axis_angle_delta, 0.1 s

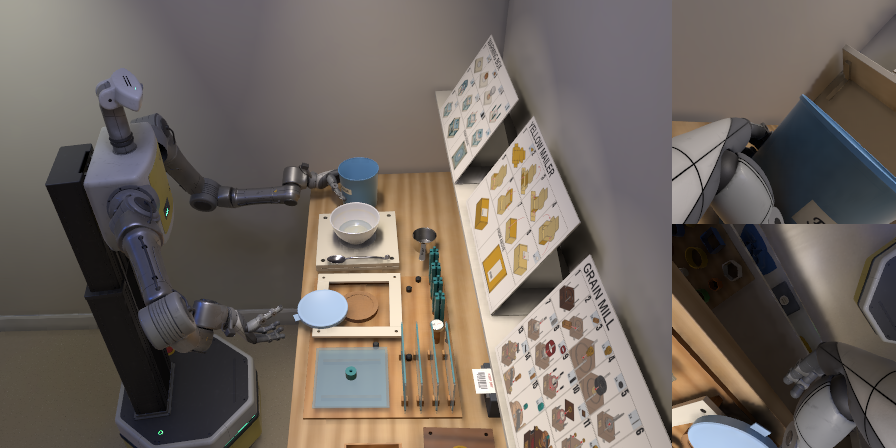R 427 -326 36, 96 28 -7, -8 3 -100, 89, tips 9 -5 135, 21 107 136, 4 94 135, -13 82 131. L 739 258 64, 69 -69 -23, -71 -70 0, 104, tips 9 13 130, 25 -123 128, 7 -122 130, -11 -119 129. Base. Camera 520 -1621 1432, 6 78 -63, 99 -12 -6

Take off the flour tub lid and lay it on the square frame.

right position: 0.0 0.0 0.0; gripper: 10.4; thumb: -0.1 -0.5 -0.1; index: 0.4 0.5 -0.1; middle: 0.3 1.6 -0.1; ring: 0.1 2.9 0.0
left position: 0.0 0.0 0.0; rotation: -0.01 -1.00 0.06 0.1; thumb: -0.8 -2.7 0.1; index: -0.1 1.9 0.5; middle: 0.0 1.4 0.3; ring: 0.0 0.8 0.2
base: 0.0 0.0 0.0
